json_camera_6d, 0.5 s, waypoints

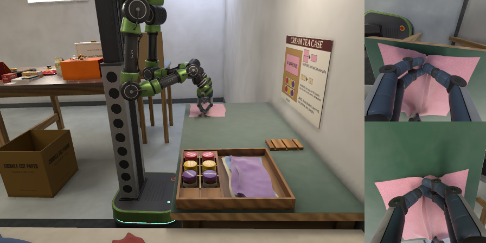R 130 -60 1429, 4 94 35, -99 -1 15, 0, tips 0 -1 145, 12 2 146, -12 1 145. L 147 -133 1621, 4 94 35, 100 -3 -5, 0, tips 0 4 142, 12 -11 143, -12 -5 146. Base. Camera 487, -5 -93 -35
{"right": {"position": [0.130, -0.060, 1.429], "rotation": [-0.140, 0.349, -0.927, -0.989, -0.008, 0.147], "gripper": 0.000, "thumb": [0.000, -0.001, 0.145], "index": [0.012, 0.002, 0.146], "middle": [-0.012, 0.001, 0.145]}, "left": {"position": [0.147, -0.133, 1.621], "rotation": [0.037, -0.348, 0.937, 0.998, -0.026, -0.049], "gripper": 0.000, "thumb": [0.000, 0.004, 0.142], "index": [0.012, -0.011, 0.143], "middle": [-0.012, -0.005, 0.146]}, "base": [0.000, 0.000, 0.000]}

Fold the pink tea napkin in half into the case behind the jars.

{"right": {"position": [0.131, -0.075, 1.424], "rotation": [-0.141, 0.348, -0.927, -0.989, -0.009, 0.147], "gripper": 0.000, "thumb": [0.000, 0.020, 0.131], "index": [0.012, -0.013, 0.138], "middle": [-0.012, -0.014, 0.137]}, "left": {"position": [0.147, -0.148, 1.616], "rotation": [0.036, -0.349, 0.937, 0.999, -0.025, -0.048], "gripper": 0.000, "thumb": [0.000, -0.010, 0.134], "index": [0.012, -0.004, 0.140], "middle": [-0.012, 0.011, 0.138]}, "base": [0.000, 0.000, 0.000]}
